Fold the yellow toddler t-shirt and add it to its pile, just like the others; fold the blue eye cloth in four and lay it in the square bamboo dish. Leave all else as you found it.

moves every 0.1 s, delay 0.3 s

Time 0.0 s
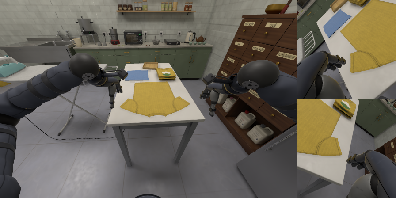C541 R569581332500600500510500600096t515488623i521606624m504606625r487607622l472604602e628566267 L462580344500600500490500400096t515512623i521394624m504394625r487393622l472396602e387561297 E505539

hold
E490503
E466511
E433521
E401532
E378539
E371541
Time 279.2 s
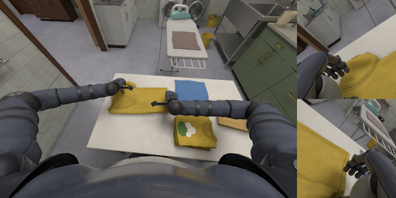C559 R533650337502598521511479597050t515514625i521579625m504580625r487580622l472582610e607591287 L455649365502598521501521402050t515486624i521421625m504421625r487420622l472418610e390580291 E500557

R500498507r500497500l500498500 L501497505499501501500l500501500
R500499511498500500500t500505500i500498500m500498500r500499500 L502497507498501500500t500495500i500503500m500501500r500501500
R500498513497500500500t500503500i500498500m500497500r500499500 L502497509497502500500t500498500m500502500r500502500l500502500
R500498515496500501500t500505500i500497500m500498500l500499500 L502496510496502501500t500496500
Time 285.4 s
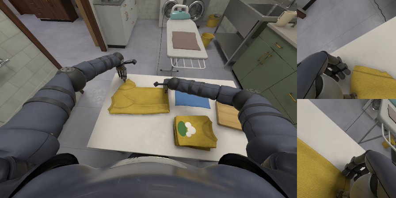C559 R535657368500600503501497600030t515524625i521569625m504570625r488570622l473572610e598586297 L453652392496595470511471405037t515479624i521427626m504428625r487427622l472424610e428573314 E500557

L505501495508501499500
L506501496508501499500
L505501496507501498500
L506501496507501498500
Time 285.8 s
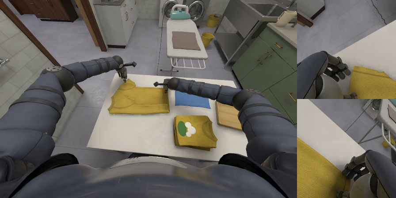C559 R535657368500600503501497600030t515524625i521569625m504570625r488570622l473572610e598587297 L455651390497598482510482402036t515479624i521427626m504428625r487427622l472424610e419570312 E500557

Rt501500500 L505502496506501499500
L505502497505501500500
L503501498
hold
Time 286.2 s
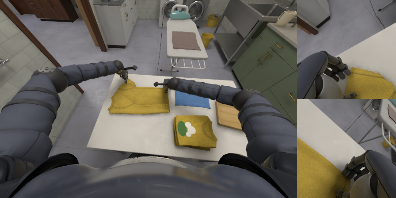C559 R535657368500600503501497600030t515525624i521569625m504570625r488570622l473572610e598587297 L457652389499600493508493401036t515479624i521427626m504428625r487427622l472424610e413570310 E500557

L500501501500500499500
L500501501e500497501
L500500501500500500500
hold
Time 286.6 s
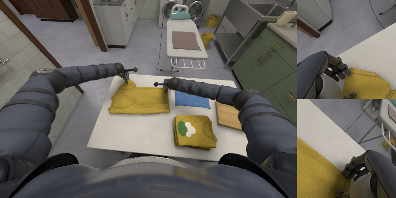C559 R535657368500600503501497600030t515525624i521569625m504570625r488570622l473572610e598587297 L458652388499600496507496400036t515479624i521427626m504428625r487427622l472424610e412570309 E500557

hold
L500501500
hold
L500502500500501500500
L500504501501501500500
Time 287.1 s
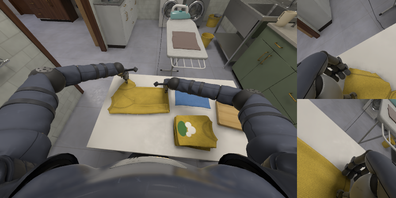C559 R535657368500600503501497600030t515525624i521569625m504570625r488570622l473572610e598586297 L458652388500600497507497400036t515479624i521427626m504428625r487427622l472424610e412569309 E500557

L500506501502502500500
L501507500502503500500
L501507500502503500500
L501508500502503500500
L501507500502503500500
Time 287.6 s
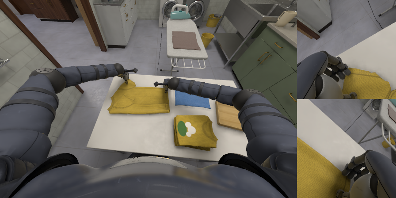C559 R535657368500600503501497600030t515525624i521569625m504570625r488570622l473572610e598586297 L458653388500600498505498400036t515479624i521427626m504428625r487427622l472424610e411570309 E500557

L500507500502502499500
L500506501502502499500
L500505501502502500500
hold
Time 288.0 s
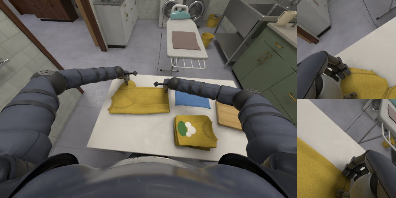C559 R535657368500600503501497600030t515525624i521569625m504570625r488570622l473572610e598586297 L459656388500600501501501400036t515479624i521427626m504428625r487427622l472424610e411572308 E500557

hold
Lt500499500
hold
hold
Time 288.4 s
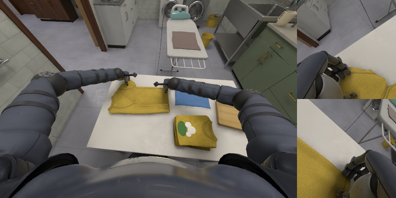C559 R535657368500600503501497600030t515525624i521569625m504570625r488570622l473572610e598586297 L459657388500600504498504400036t515479624i521427626m504428625r487427622l472424610e410573308 E500557

R501504500501500500500t500502500i500499500m500499500r500494500l500494500 L500503500t500497500i500502500r500506500l500507500
R501504499t501508498i500496499m500498499 L500503499t501491499i500505499m500502500
Rt501516496i500492498m500496499 Lt502483496i500509498m500504499
R500504499t502523493i500488497m500494498 Lt503476493i499513497m500507498r500503500l501503500
Rt502521493i500489497m500494498r500499500l500499500 L500502499t502480493i499512497m500507498l500503500
R500501499i499492498m500494499r500497500l500497500 Lt501488496m500506499r500503500l500503500
Rt501508497i499493498r500496500l500496500 L500500498t500495499i500505499m500504500r500504500l500504500
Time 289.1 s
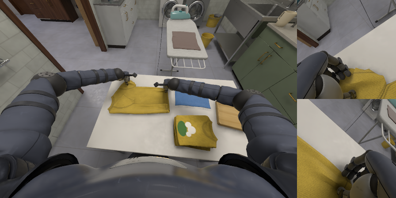C559 R535657367500600504501496600019t516532622i521565624m504567624r488564622l472567610e599587297 L459657388500600504498504400024t515471623i521433625m504430625r487433622l472431610e410573308 E500557

R501500498t501507498m500497500r500496500l500496500 Li500506499m500503500r500504500
Rt501506498i500493498m500497500r500497500l500497500 L500500499t500496499m500503500r500504500l500504500
R500501499r500498500l500497500 L500500499t500496499r500503500
Rt500505499m500497500r500498500 L499500498i500507498m500502500r500503500l500503500
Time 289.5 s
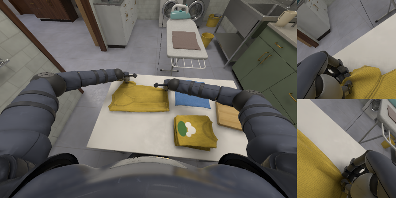C559 R535658367500600504501496600000t516545619i520560623m504561623r488561622l472564610e599587296 L459658387500600504498504400002t517456619i520440623m504438623r487437622l472435610e410574307 E500557

Rt501506498i500492498m500497499r500498500 Lt500494498i500508498m500503500
R500501498t501507497i500491498m500497499l500499500 L500501499t500492498i500509498
Rt501510496i499489497m500496499r500498500l500499500 L501501499t501488496i500511497m500504499r500501500l500501500
Rt501512495i499489496m500495499l500498500 Lt501486494i500513495m500505498r500502500l500502500
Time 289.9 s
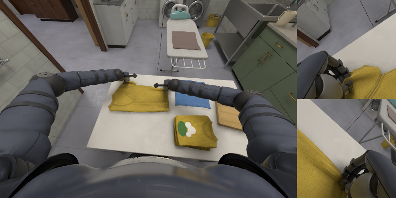C559 R535658366500600504501496600000t516545620i521560624m504560624r488558622l472560610e599587296 L459657387500600504498504400001t517456620i520440624m504440623r487441622l472439610e409573307 E500557

R500501499t501514494i499487496m500495499 L500501499500500500500t501485493i499514495m500506498r500503500l500503500
Rt502516493i500486495m500494498r500499500l500498500 L500501498t501484493i499515495
R500502499t502516492r500498500
R500502498t502518491i499485494m500494497l500498500 Lt501483492i499517494m501505498r500501500l500501500
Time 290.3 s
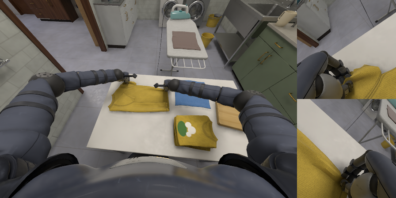C559 R535658366500600504501496600000t516545621i521559625m504558624r488556622l472558610e599587296 L459657386500600504498504400000t518455621i521440625m504442624r487443622l472441610e409573307 E500557

Rm501494498 L500502499t501482491m501506498r500502500l500502500
Rr500499500
Ri499484494
Rt502518491 Lt501481491i500518493m500506498
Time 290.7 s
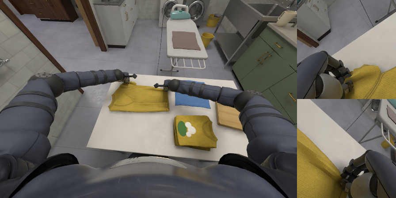C559 R535657366500600505501495600000t516546621i522559625m504557624r488554622l472556610e599587296 L459657386500600504498504400000t518455621i521440625m504443624r487445622l472443610e408573307 E500557

Rr500499500
Rt502519491i499484494m500494497l500499500
Lr500501500l500501500
Ri499483494 Lm501506497
Lt500481491i497519493
R500502499500500500500m500493497r500499500 L500501500500500500500
R499500499501500500500t502520490l500499500 L500496499501500500500
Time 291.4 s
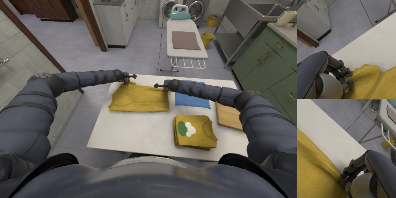C559 R535657366500600505501495600000t516546621i521559625m504556624r488552622l472554610e600587296 L459657386500600504498504400000t519455621i523440626m504446624r487447622l472446610e408574307 E500557

R499498499503500499500 L499490499503501500500t501480490m500505498r500501500l500501500
R500497499504500499500e502498499 L499486498504501500500
R500496498504500500500i498483493 L500486497504501499500
R500495499504500500500 L500487496504501499500
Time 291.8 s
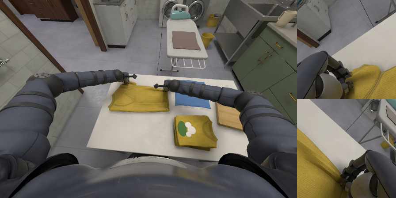C559 R535657365500600506501494600000t516546621i522558626m504555624r488552622l472554610e600587295 L459656385500600505498505400000t518455621i520440626m505446624r487448622l472446610e408573306 E500557

R500497499503500500500 L500488495504501500500
R500497499503500500500 L499489494503501500500e491494496
R500496498504500500500 L499490493503501500500e491494496
R500496497504500499500 L500489492504501500500e491496495
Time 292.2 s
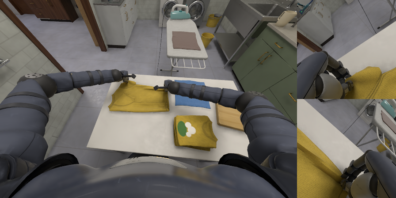C559 R535656365501599512501488599000t515546621i520558626m504555624r488551622l472553610e601587295 L459651384501599512497512401000t517455621i519440626m504446624r487449622l472447610e403572304 E500557

R500497497504500499500 L500489491504501500500
R499497497504500500500 L500490491503501499500
R500498497504500500500 L499491490503501499500
R500497497504500500500 L499490490504501500500
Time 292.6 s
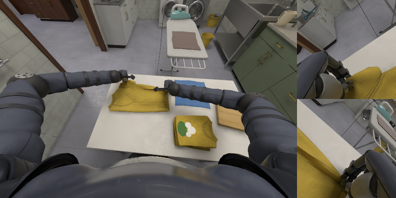C559 R535654364502599517501483599000t515546621i520558626m504555624r488551622l472553610e602588293 L458646381502599517495517402000t517455621i519440626m504446624r487449622l472447610e399570302 E500557

R500497496504500500500 L499491489504501500500
R500497496504500500500 L500492488504501500500
R500497496503500499500 L499493487503501500500t501480490
R500498496503500499500 L499494487503501500500
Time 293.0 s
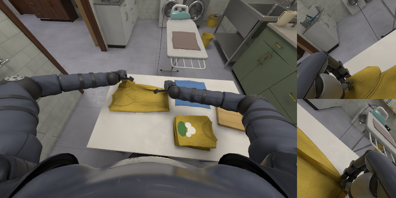C559 R535653363502597523501477597000t515546621i520558626m504555624r488551622l472553610e603589292 L458642377502597523494523403000t517455621i519440626m504446624r487449622l472447610e395569299 E500557

R499498496504500500500 L499494487504501500500
R499498496504500500500 L500495487504501500500e492500493
R500498496504500500500 L500495487504500500500e493499494
R500499496504500499500 L499496486503501500500
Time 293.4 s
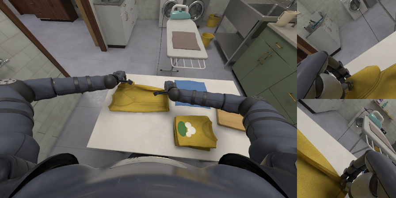C559 R535652362503596528501472596000t515546621i520558626m504555624r488551622l472553610e604590291 L458639372503596528492528404000t517455621i519440626m504446624r487449622l472447610e390570295 E500557

R500498496504500499500 L499498486503501500500
R499498496503500500500 L499498486504501500500
R500499496503500500500 L499499486504501499500
R500500496504500500500 L499500486504501500500
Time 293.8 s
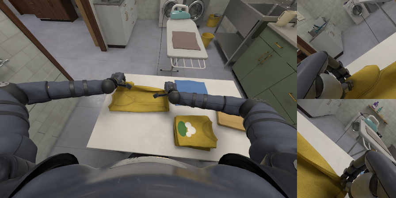C559 R534651360504594534501466594000t515546621i520558626m504555624r488551622l472553610e604591289 L457636366503594533491533406000t517455621i519440626m504446624r487449622l472447610e387570292 E500557

R500500496504500499500 L499501486504501500500
R500500496504500499500 L500502486503501500500
R500500496504500500500e500501499 L499502487503501500500
R500500496504500500500 L499503488504501500500
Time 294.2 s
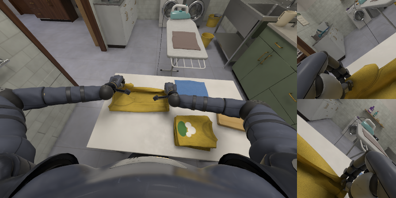C559 R534650359504592539500461592000t515546621i520558626m504555624r488551622l472553610e605593288 L457636360504592539490539408000t517455621i519440626m504446624r487449622l472447610e384572288 E500557

R500499497504500500500 L500504488504501500500i500520492
R500501496503500499500 L499505488504500500500e498505495
R500501497504500499500 L499505488504500500500e498504495
R500501497504500500500 L499506489504501500500
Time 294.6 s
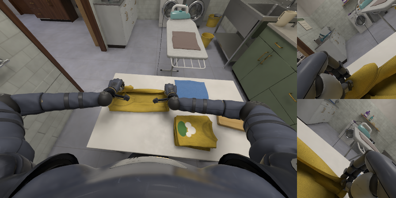C559 R534650357504590544500456590000t515546621i520558626m504555624r488551622l472553610e605593287 L457637355505590544489544411000t517455621i519440626m504446624r487449622l472447610e382574285 E500557

R500502497504500500500 L499507490503501500500
R500502497504500500500 L500509490503501500500
R500502497504500500500 L500509491504501500500
R500502497503500499500 L500509492504501500500
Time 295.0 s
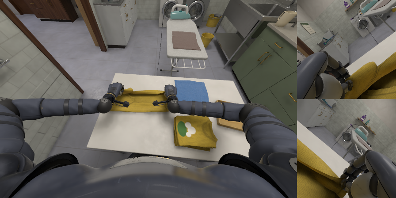C559 R534651356505587549500451587000t515546621i520558626m504555624r488551622l472553610e605595286 L456640350505587549488549414000t517455621i518440626m504446624r487449622l472447610e380577282 E500557

R500502498503500499500 L499509493504501500500
R500502498504500500500 L499510494504501500500
R500503498504500500500 L500511495504500500500
R500503498504500500500 L501511496504500500500
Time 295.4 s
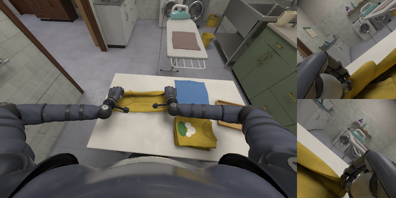C559 R534652355506584553499447585000t515546621i520558626m504555624r488551622l472553610e605597285 L456643347506584553487554417000t517455621i518440626m504446624r487449622l472447610e380580280 E500557

R500503499504500500500 L500511496504501500500
R500503499504500499500 L499512497504501501500
R499503499503500499500 L500511498503501500500e504506502
R499502499502500500500 L500507499502500500500
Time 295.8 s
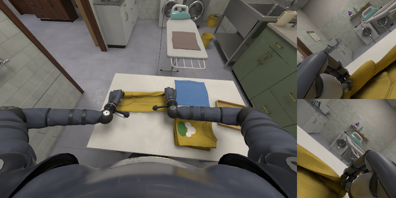C559 R534653355506581558500442581000t515546621i520558626m504555624r488551622l472553610e604599283 L456648345506581558486558420000t517455621i518440626m504446624r487449622l472447610e381584278 E500557

hold
hold
hold
hold
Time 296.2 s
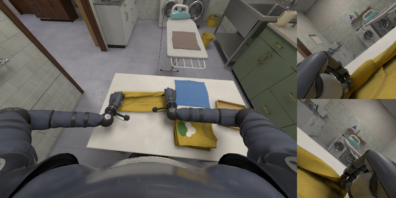C559 R534653354506579561499439579000t515546621i520558626m504555624r488551622l472553610e603600283 L456651344506579561485562423000t517454621i518440626m504446624r487449622l472447610e382586278 E500557

L500500502
L500501504
L500501504
L500501504
R500499501t502513494i500487495m500495498r500501500l500501500 L500500503t500487495i502516495m500503499r500499500l500499500
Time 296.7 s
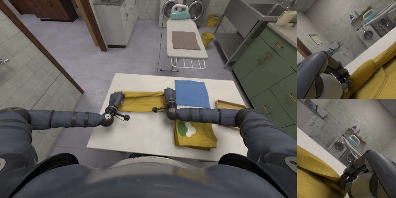C559 R534653354506579561499439579000t515546621i520558626m504555624r488551622l472553610e603600283 L456651345506579561485561422000t517454621i518440626m504446624r487449622l472447610e382586278 E500557

R500498502t501499500i501495498m500501500r500506500l500505500 L500499502t499501500i502507497m500498500r500494500l500495500
R501498503t500490503i501501500m500504501r500507500l501506500 L500498502t498510503i502502499m500495501r500493499l500493500
R500498502t500487503i501503500m500505501r500508500l500508500 L500498502t497512503i501500499m500494501r500493500l500494500
R500498502t500486503i500505500m500506501r500506500l501506500 L500498502t497513502i501496500m500493501r500494500l500494500
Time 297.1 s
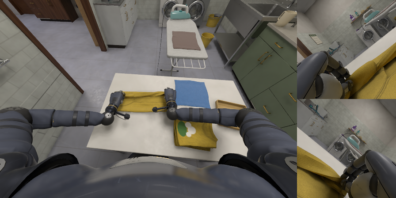C559 R534653355506579561499439579000t515546621i520558626m504555624r488552622l472554610e603600283 L456651346506579561485561422000t518455622i520440626m504446624r487448622l472446610e383587279 E500557

R500498502t500493501m500504500l500505500 L500498502t499507500i500496500m500496500r500495500l501495500
R500498502t500496500i500504500m500504500r500504500l500505500 L500498502t500505500i500496500m500496500r500495500l501494500
R500498502t500498500r500503500 L501498502i500497500m500497500r500496500l500495500
R500498502t500496500i500504500m500504500r500505500l500504500 L501498502t500503500i500496500m500496500r500496500l500495500
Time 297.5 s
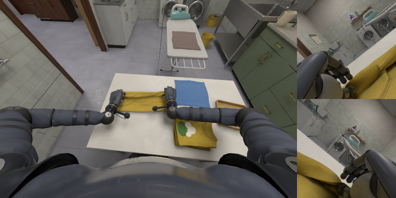C559 R534652356506579561499439579015t515532625i521561625m504561625r488561622l473563610e603600283 L456651347506579561485561422014t515468625i521439625m504438625r487439622l472438610e383586279 E500557

R500498503i500503500l500503500 L501498502t500503500i500496500m500496500r500496500l500496500
R500498503t500495500i500505500m500504500r500505500l500505500 L500498502t500504500i500495500m500496500r500496500l500496500
R500498502t500497500i500503500r500503500 L500498502t500504500m500497500r500496500
R500498501497500500500t500497500i500503500m500503500r500502500e500495504 L500498502497500500500r500498500
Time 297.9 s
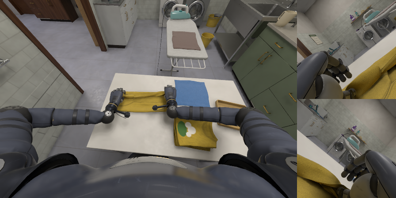C559 R534651357506579561499439579023t515528625i521565625m504566625r488566622l473568610e603600283 L456650348506579561485561422023t515472624i521435625m504434625r487434622l473431610e383586280 E500557

R500497501494500500500t500498500i500502500r500502500l500502500e502492505 L501497502494500500500t500502500i500498500m500498500r500498500l500498500
R500496501492500501500m500502500 L501495502492499500500
R500496501491500501500t500498500i500502500m500502500r500502500l500502500 L500495501491499501500t500502500i500498500m500498500r500498500l500498500
R499495502489500501500 L501494502489498501500
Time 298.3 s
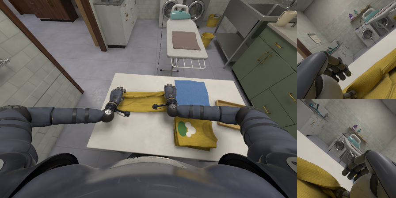C559 R534651358506580559499441581030t515524625i521570625m504569625r488570622l472572610e603599284 L456649349506581559485559421030t515476624i521430625m504430625r487430622l472428610e383585280 E500557

R500495503487500501500t500497500i500502500m500502500r500502500l500502500 L501495503487498500500t500503500i500498500m500498500r500498500l500498500
R500494503486500501500t500498500 L502495504486498500500e502483512
R499494503485500501500t500497500i500502500m500502500r500502500l500502500 L502495504485498501500t500503500i500498500m500498500r500498500l500497500
R499495503485500502500e499484511 L503495504485498501500
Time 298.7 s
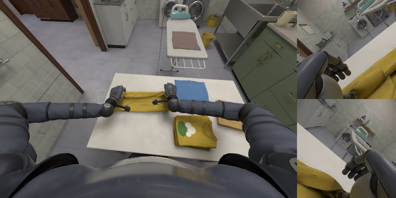C559 R534649358505588546500453589035t515522625i521572625m504572625r488572622l472574610e605595286 L457647350504588547487547413034t515478624i521428625m504428625r487428622l472426610e382581282 E500557

R499495503485500502500t500498500i500503500m500503500r500503500l500503500 L502495505484498501500t500502500i500498500m500497500r500498500l500497500
R499496503484500501500i500502500r500502500 L502496505484498501500m500498500r500498500
R499497504484500501500t500498500i500502500m500503500r500502500l500503499 L503496505484498501500t500502500i500497500m500497500r500497500l500498500
R499497504484500501500 L505497506484498501500r500498500
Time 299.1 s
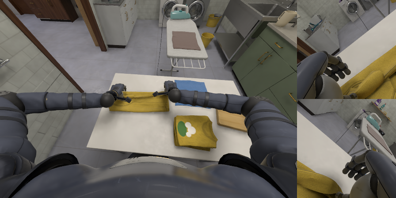C559 R534648358503596526501474597040t515519625i521574625m504574625r488574622l472576610e605589290 L457646350502596526489526404040t515481624i521426625m504426625r487426622l472423610e384574287 E500557

R499497504485500502500t500497500i500502500m500502500r500502500l500502500 L506497507485498501500t500503500m500498500r500498500l500498500
R499497505486500502500 L506498506486498502500
R499498504487500501500t500498500i500502500m500501500r500502500l500501500 L505499506487499502500i500498500m500499500r500498500l500498500e514488515
R499498504488500501500 L505499506488499501500m500499500
